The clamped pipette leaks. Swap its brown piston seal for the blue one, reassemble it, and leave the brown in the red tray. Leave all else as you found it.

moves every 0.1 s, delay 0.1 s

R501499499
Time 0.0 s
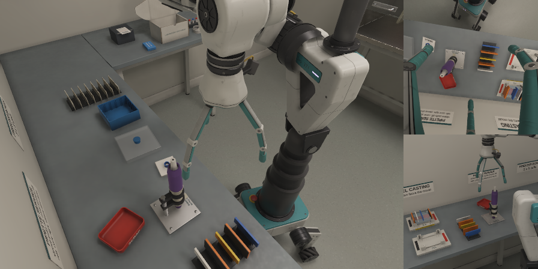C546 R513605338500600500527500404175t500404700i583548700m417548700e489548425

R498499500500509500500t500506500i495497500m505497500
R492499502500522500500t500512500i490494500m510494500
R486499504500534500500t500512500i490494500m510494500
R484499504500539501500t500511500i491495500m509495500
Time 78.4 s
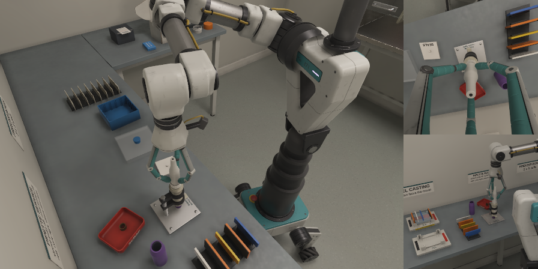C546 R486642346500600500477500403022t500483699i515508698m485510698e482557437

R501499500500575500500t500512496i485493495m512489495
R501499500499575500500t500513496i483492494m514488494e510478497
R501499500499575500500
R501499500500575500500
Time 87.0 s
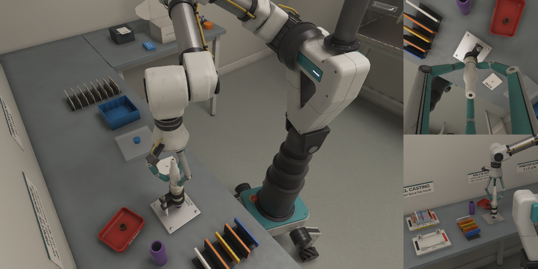C546 R486643346500600500429500571033t500477700i519511700m480511700e491540433

R502504499500429500500e486524507
R502504500500428500500e486526506
R501504500500428500500e488524504
R501504500500428500500e489524503
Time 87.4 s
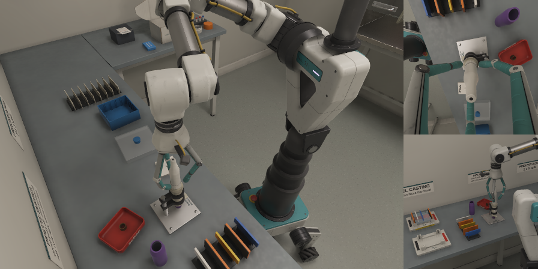C546 R486645346500600500400500494042t500473700i523514700m476513700e486548435

R501504499501428500500e490524502
R501504499501428500500e491523501
R501504499500428500500e492521501
R501504499500429500500t500503500i497498500m504499500e493519503
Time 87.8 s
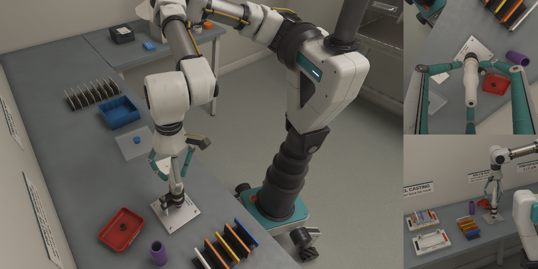C546 R486647346500600500439500421042t500473700i523514700m476513700e483556436

R502504500500428500500t500506500i495497500m505498500e493520504
R502504499500432500500m505497500e493518502
R502503499500451500500t500506500i495497500m505497500
R501501499500474500500t500506500i495497500m505497500
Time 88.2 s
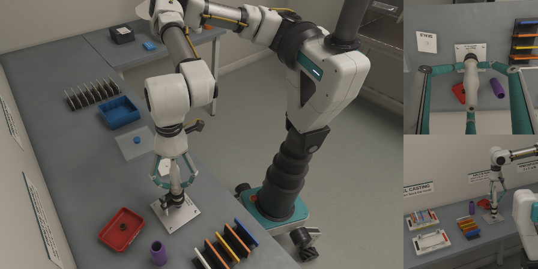C546 R486648346500600500518500402031t500479700i519511700m481511700e481562437

Rt500501500m501500500
Rt500506498i493495497m508496497
Rt500515494i482489492m519490492
Rt500523491i472483487m530484487
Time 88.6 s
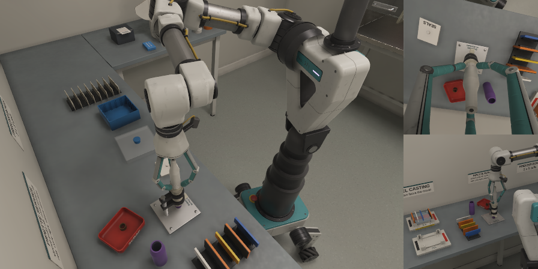C546 R486648346500600500531500405027t500481700i517510700m482509700e480564437

Rt500523491i470483486m530484486
R502499499500503501500m530485487
R502499499500517501500i470483486
R502498499500534501500
R502498499500547500500e503490498
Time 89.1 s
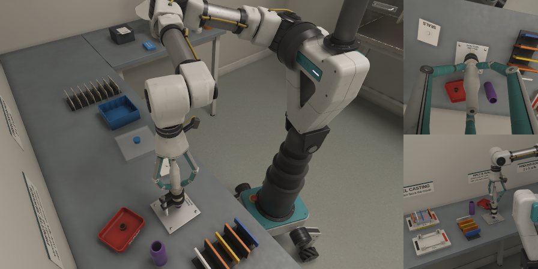C546 R486649346500600500529500404024t500483698i517510699m483508699e480564437

R501498499500552500500
R501498499500553500500
R501499499500553500500e504489498
R501499499500553500500
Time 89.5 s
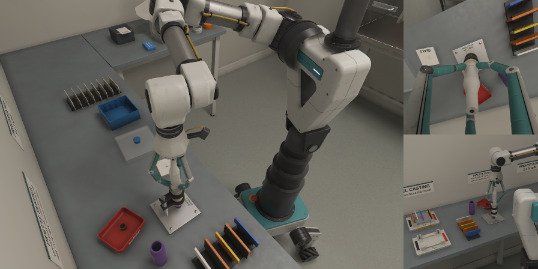C546 R486649346500600500469500405024t500483698i517510699m483508699e481560437

R501498499500551500500m530486487
R501498499500544500500
R500498499500535500500e503492500
R500498499500528500500
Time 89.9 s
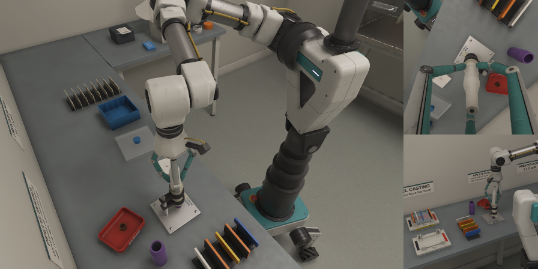C546 R486649346500600500424500435024t500483698i517509699m484509699e483556436

R500498499500525501500
R500498499500524501500
R500498499500524500500
R500498499500524500500i469485486m530487487
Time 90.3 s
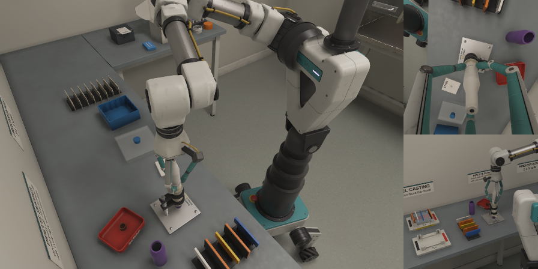C546 R486649346500600500405500468024t500483698i517509699m484508699e484554435

R500498499500524500500e503494497
R500498499500524501500
R500498499500524501500i467487486m529484487
R500498499500524500500
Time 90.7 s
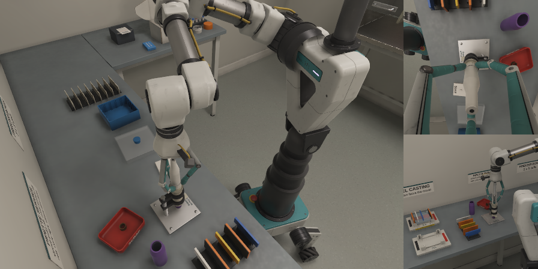C546 R486649346500600500400500496024t500483698i518507699m485511699e485552435

R500498499500524500500i466491486m527481487
R500498499500525500500e504492498
R500498499500524501500t500521493i465492486m526479488
R500498499500519500500
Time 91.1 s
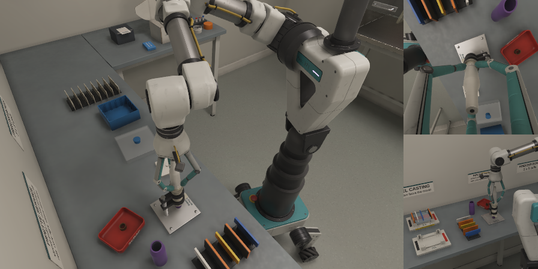C546 R486649346500600500403500524024t500483698i518507699m486512699e486550434

R500498499500514500500i464493486m524478488
R499498500500510500500
R500498500500509501500i463494486m523476488
R500498500500508501500
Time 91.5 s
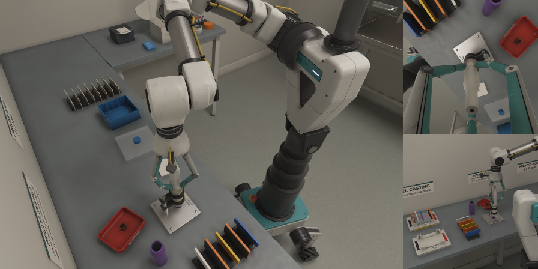C546 R486649346500600500410500543024t500483698i518507699m487512699e487548433

R500498500500508500500t501521493i463495486m522475488
R501499500500498500500
Rt501521493i462495485m522474487
hold
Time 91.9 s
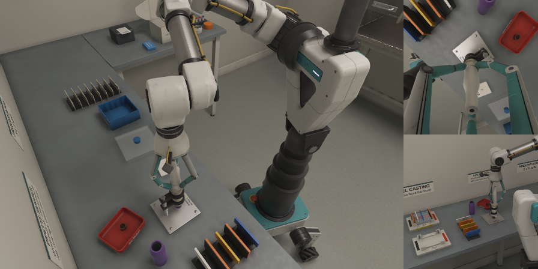C546 R486649346500600500413500550024t500483698i518507699m486512699e487547433

R501499500
hold
R501499500500503500500
R501499500501510500500t501521493i462495485m523474487
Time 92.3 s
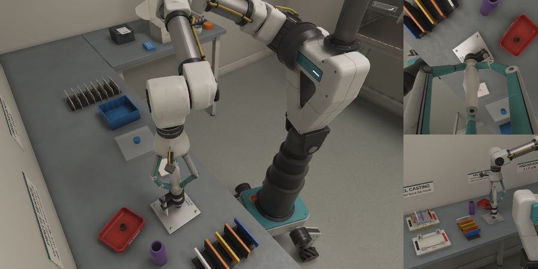C546 R486649346500600500411500545024t500483698i517509699m485511699e487548434

R501499500501513500500
hold
R501499500500505500500
Rt501521493i462497485m521472487
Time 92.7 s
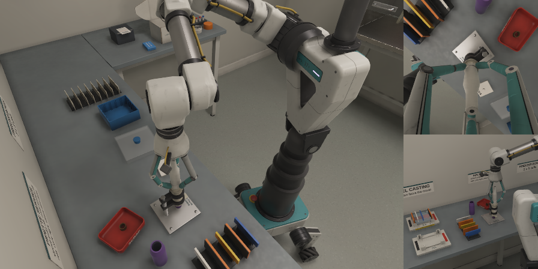C546 R486649346500600501416500554024t500483698i517508699m486512699e487547433

R501499500500502500500
hold
Rt501521493m520471487
R501499500500498500500
R501499500500491500500
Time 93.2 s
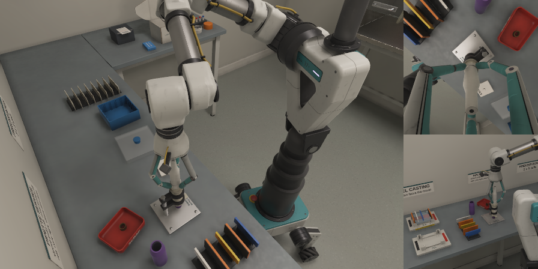C546 R486649346500600500416500555024t500483698i517509699m486511699e487547433

R501499500500484500500t501512496i480495493m513487494
R501499500500482500500t500501500i498499500m502499500e498504500
R500499500500485500500t500499500i501500500m500501500
Rt500499500i502500500m500501500
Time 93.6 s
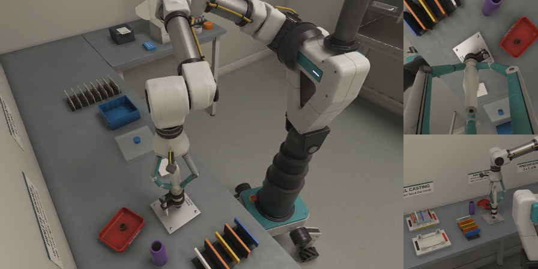C546 R486649346500600500408500539026t500481699i518510700m484511700e486549434

R501499500t500499499m499501499
R501499500500499500500t500499500i502501500m499502500
Rt500492500i506504500m492504500
Rt500490500i506504500m492503500
